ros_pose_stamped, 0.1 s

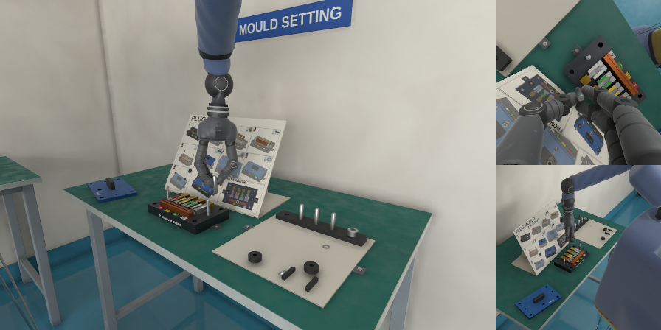R 713 -133 888, -8 -1 -100, -88 46 7, 0, tips 0 -12 176, 15 14 179, -15 6 176. Base. Camera 378 -854 1136, 51 82 -26, 85 -53 -1
pose: {position: {x: 0.7133, y: -0.1334, z: 0.8883}, orientation: {x: 0.518, y: -0.855, z: -0.018, w: 0.036}}
gripper: {position: 0.0000}
thumb: {thumb_x: 0.0000, thumb_y: -0.0115, thumb_z: 0.1762}
index: {index_x: 0.0152, index_y: 0.0137, index_z: 0.1787}
middle: {middle_x: -0.0152, middle_y: 0.0059, middle_z: 0.1762}
base: {forward: 0.0000, left: 0.0000, turn_left: 0.000}

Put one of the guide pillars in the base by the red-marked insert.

pose: {position: {x: 0.6868, y: -0.0839, z: 0.8885}, orientation: {x: 0.417, y: -0.908, z: -0.024, w: 0.036}}
thumb: {thumb_x: 0.0000, thumb_y: -0.0052, thumb_z: 0.1734}
index: {index_x: 0.0152, index_y: 0.0047, index_z: 0.1756}
middle: {middle_x: -0.0152, middle_y: 0.0056, middle_z: 0.1761}
base: {forward: 0.0000, left: -0.0001, turn_left: 0.000}
